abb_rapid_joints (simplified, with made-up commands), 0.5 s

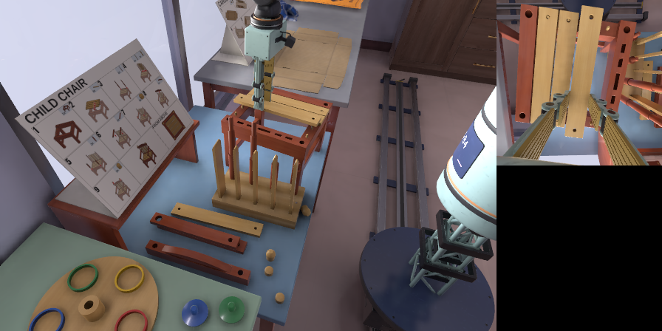R joints 7 48 114 2 18 -1, 729 -84 262, 0 1 -100, 14 99 1, 45. Torso joints 226. Base. Camera 479 778 819, 24 -68 -70, -94 -33 0
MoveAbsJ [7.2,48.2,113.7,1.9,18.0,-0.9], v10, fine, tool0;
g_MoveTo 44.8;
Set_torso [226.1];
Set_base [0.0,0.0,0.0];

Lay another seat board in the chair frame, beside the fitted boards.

MoveAbsJ [7.1,49.3,113.5,0.3,17.4,0.8], v30, fine, tool0;
g_MoveTo 34.1;
